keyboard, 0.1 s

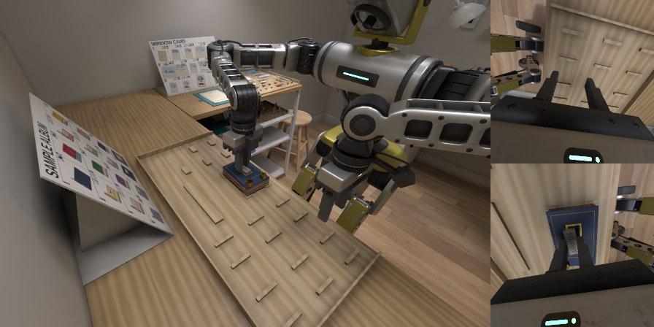R 2 409 544, 0 100 0, 71 0 71, 19. L 192 357 327, 0 100 0, -79 0 -62, 50. Base. Camera 472, 1 59 80, 100 -2 0

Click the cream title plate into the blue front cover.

R> e1 x10
